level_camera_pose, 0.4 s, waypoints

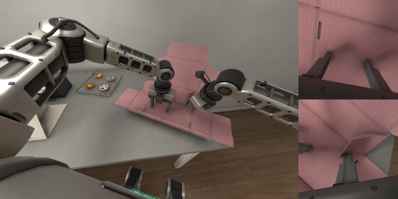R 200 368 305, -12 92 38, 86 -9 50, 0. L 55 404 318, 0 100 0, 93 0 -38, 72. Base. Head 15 48. Camera 419, 0 74 68, 100 0 0
R550592326488592538586491550000 L514601329500600500593500462072 B500500500 E500500

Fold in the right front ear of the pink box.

R564586320492582557583474549000 L514603329500600500593500462072
